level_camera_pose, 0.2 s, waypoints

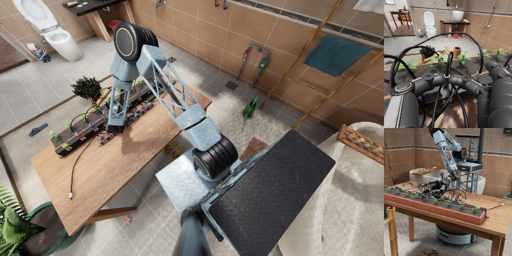R -562 725 595, -45 34 83, 88 -1 48, 5, tips 0 -17 160, 30 94 176, 0 11 160, -30 95 176. Base. Camera 833, 0 87 49, 100 0 0
R359681399455534583588499548005t500500500i500500500m500500500r500500500 B500500500

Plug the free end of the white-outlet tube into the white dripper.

R359682399455533583587499548000t500526480m500463469
